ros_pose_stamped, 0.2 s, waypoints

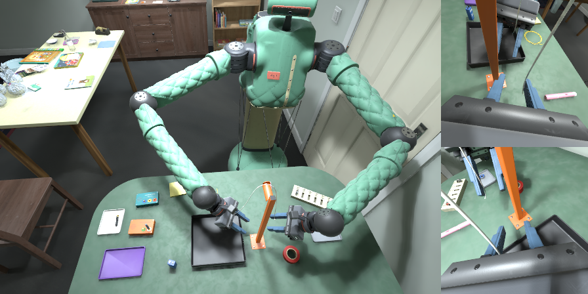R 869 -230 881, 25 73 -64, 94 -33 0, 40. L 869 -125 910, -25 -72 -64, -95 32 0, 40. Camera 1202 -312 1736, -66 -1 -75, -1 100 -1
right_pose: {position: {x: 0.8692, y: -0.2302, z: 0.8812}, orientation: {x: -0.737, y: -0.525, z: -0.347, w: 0.245}}
right_gripper: {position: 0.0400}
left_pose: {position: {x: 0.8690, y: -0.1254, z: 0.9095}, orientation: {x: 0.527, y: -0.737, z: 0.245, w: 0.345}}
left_gripper: {position: 0.0397}

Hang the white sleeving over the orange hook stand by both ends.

right_pose: {position: {x: 0.8693, y: -0.2305, z: 0.8818}, orientation: {x: -0.738, y: -0.526, z: -0.346, w: 0.245}}
left_pose: {position: {x: 0.8689, y: -0.1247, z: 0.9101}, orientation: {x: 0.527, y: -0.737, z: 0.245, w: 0.345}}
